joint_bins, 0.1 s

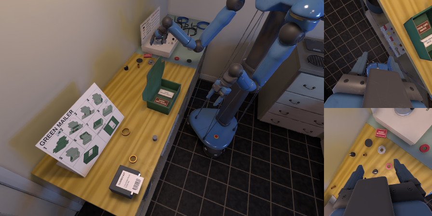R joints 20 25 108 -22 -113 58, 529 -467 254, 15 -43 -89, -99 -1 -17, 89. L joints -3 0 136 -1 -112 3, 457 200 214, 41 0 -91, 1 -100 0, 60. Torso joints 828. Base. Camera 1060 671 1003, -29 -54 -79, -90 44 3

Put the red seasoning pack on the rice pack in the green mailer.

137 138 108 130 128 131 242 128 128 128 128 128 128 162 128 128 128 128
